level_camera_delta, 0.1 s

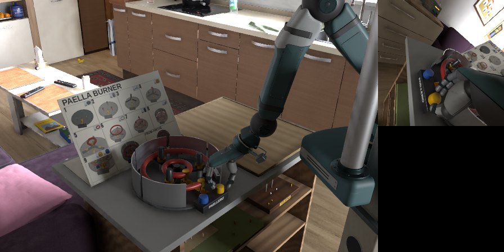R 101 695 946, 0 100 0, -100 -1 7, 30, tips 15 23 124, 23 67 125, 6 68 125. Base. Camera 751, 0 46 89, 100 -1 0

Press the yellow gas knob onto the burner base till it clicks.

R502490498500500500501t500501500i501502500m500503500 B500500500
